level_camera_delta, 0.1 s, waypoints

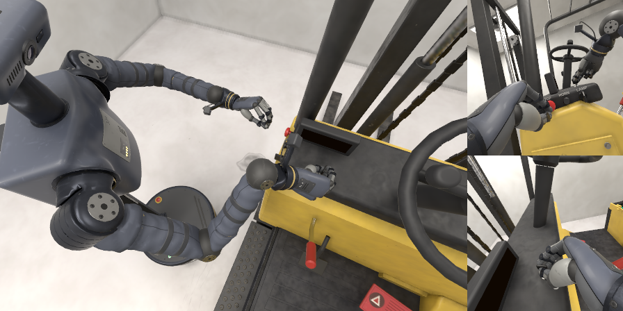R 229 576 248, 52 62 59, 75 0 -66, 0, tips 15 40 123, 26 54 125, 5 55 125, -9 41 57, -21 41 52. L 84 633 449, 63 50 -59, -58 81 7, 0, tips 15 -41 123, 21 -51 126, 4 -50 124, -12 -51 122, -27 -53 109. Camera 1766, -4 89 46, 100 4 0

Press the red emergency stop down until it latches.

R500500500500476500500t506536480i493481490m499480488r500500500l500500499 L500500501500500500500t501497499i500502499m500501500r500499500l500500500
